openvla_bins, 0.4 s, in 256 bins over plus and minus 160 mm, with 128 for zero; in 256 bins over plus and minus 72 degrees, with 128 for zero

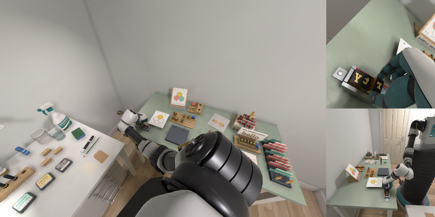R -171 118 856, -1 72 70, 41 -63 66, 13, tips 16 27 124, 16 65 125, 6 45 62, -10 43 56, -22 42 50. Base. Head -51 44. Camera 1531, 0 -72 -70

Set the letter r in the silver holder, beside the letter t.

126 131 132 128 129 127 0 128 128 128 128 128 128 128 128 128 128 128 128 128 128 128 128 128 128 128 128
